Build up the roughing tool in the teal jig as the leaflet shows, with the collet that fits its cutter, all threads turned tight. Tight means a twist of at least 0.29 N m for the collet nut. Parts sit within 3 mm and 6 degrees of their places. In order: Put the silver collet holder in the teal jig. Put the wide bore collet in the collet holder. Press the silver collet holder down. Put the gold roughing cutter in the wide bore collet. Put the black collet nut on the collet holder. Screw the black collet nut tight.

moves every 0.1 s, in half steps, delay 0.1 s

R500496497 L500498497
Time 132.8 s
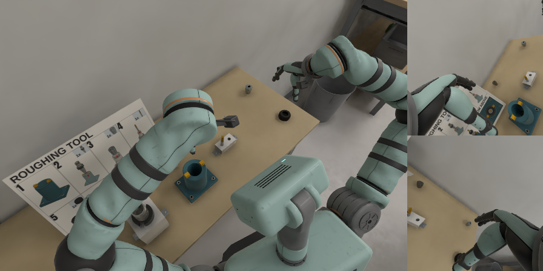C557 R557632379500600500458500591081t513490603i520589604m505590605e633620343 L483613326500600500542500409081t513510603i520411604m505410605e445607262

hold
Li501500500
Lm501500500
Li502500500m502500500
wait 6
Ri501500500
Rm501500500
Ri502500500m502500500
hold
hold
hold
hold
L499496494i500501500
L491494489500498500500t500494501i500509501m500506500
L480498480500494500500t500489501i500514501m500512500e484512498
L463524466500492500500t500488501i500514501m500512500e463528483
R500498497 L447550454500490500500t500488500i500505500m500512500
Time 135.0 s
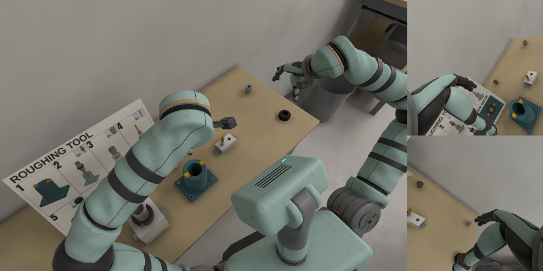C557 R557632379500600500458500591081t513490603i520589604m505590605e633620343 L480613324500600500543500410075t513505604i520420605m505416605e443608261

L440562446500490500500t500496500i500504500m500505500
L438564445500490500500t500495500i500503500m500505500
L438564445500490500500t500496500i500502500m500501500e452562447
L440564446497490500500t500491500i500503500m500504500e456566448
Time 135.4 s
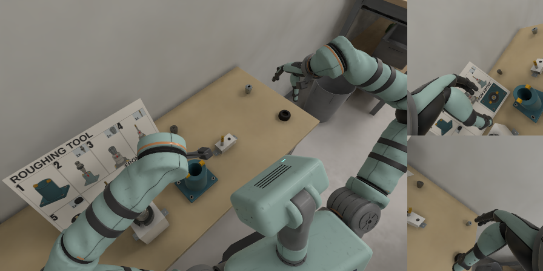C557 R557632379500600500458500591081t513490603i520589604m505590605e633620343 L468626314500600501550501413056t513495605i520427606m505426605e432618249

L440564446497490500500t500499500i500500499m500501500
L440562446497490500500t500494500i500504500m500505500
L447562451497490500500t500503500i500499500m500500499
L457562461500492500500i500499500m500499500
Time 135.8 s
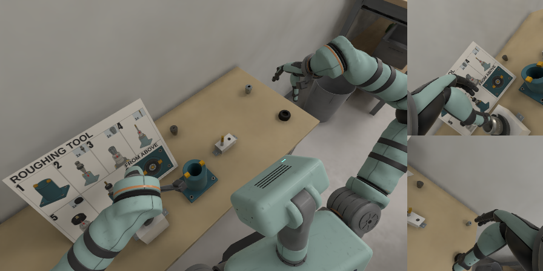C557 R557632379500600500458500591081t513490603i520589604m505590605e633620343 L454641303500600500556500417048t513490605i520430605m505429605e424633234

L475552477500496500500m500498500
L491538489
L501520496
L501504498
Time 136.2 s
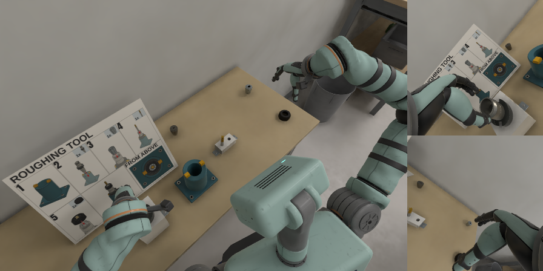C557 R557632379500600500458500591081t513490603i520589604m505590605e633620343 L447654297500600500559500420051t513492605i520429605m505429605e423643223

hold
hold
hold
hold
R504496498 L504494498
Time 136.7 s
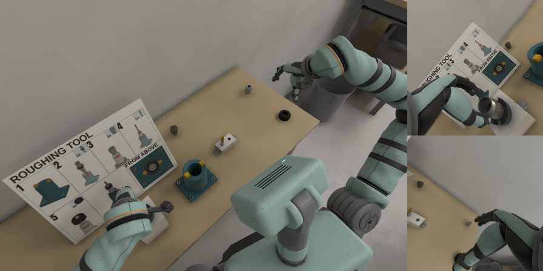C557 R557632379500600500458500591081t513490603i520589604m505590605e633620343 L447655297500600500559500420051t513492605i520429605m505429605e423643223

R505494496
hold
L502496497
hold
hold
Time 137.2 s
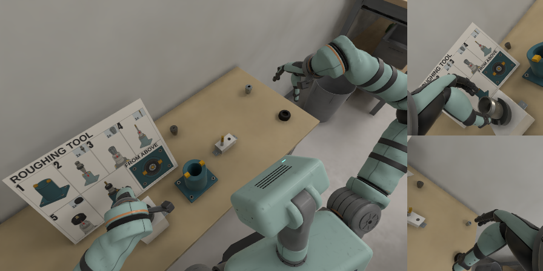C557 R558631379500600500458500591081t513490603i520589604m505590605e633620343 L448654297500600500559500420051t513493605i520429605m505429605e423643223

L501516498
L501536498t500497500i500503500m500503500
L501550498t500495500i500505500m500505500
L501554498i500505500m500505500
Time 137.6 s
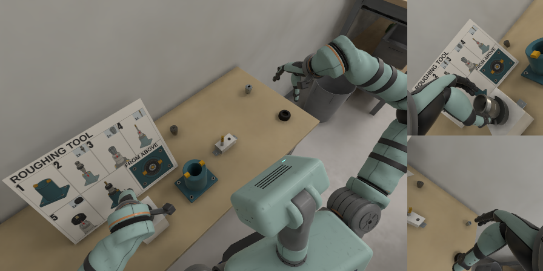C557 R558631379500600500458500591081t513490603i520589604m505590605e633620343 L447660297500600500559500420049t513491605i520430605m505430605e423645221

L501542498t500496500i500505500m500505500e507508480
L501526498500498500500t500496500i500505500m500505500e513492479
L502510497t500496500i500505500m500505500e511488488
L502500497t500496500i500505500m500505500
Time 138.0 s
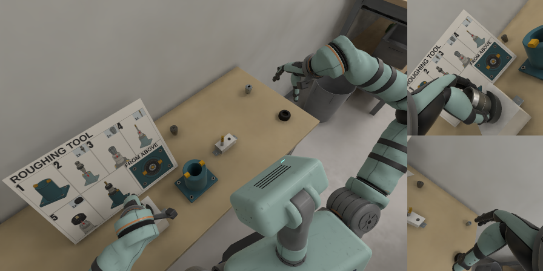C557 R557632379500600500458500591081t513490603i520589604m505590605e633621343 L447669297500600500560500420038t513487605i520436605m505436605e425646216

Lt500499500i500501500m500501500
Lt501487497i499506499m500507498
Lt502473492i499513497m500513495
Lt503465487i498518495m499518493
hold
Lt503466487i498519495m499519493
hold
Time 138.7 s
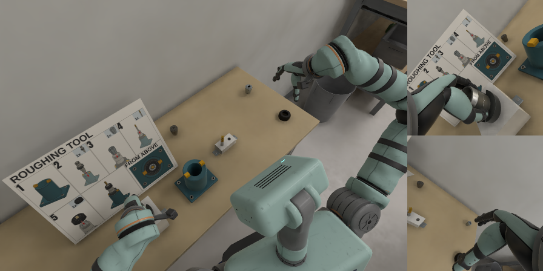C557 R558631379500600500458500591081t513490603i520589604m505590605e633621343 L447669297500600500560500420032t513483604i520438605m505438605e425646215

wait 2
R497496510500502500500t500502501i500495501m500497500 L501476498500508500500
R496500526500504500500t500508501i500489501m500492500e484506518 L501450498500516500500
R493524547500504500500t500512501i500486501m500488500 L501420498502522501500
R490552565502504501500t500512501i500488500m500488500 L503400500502526501500
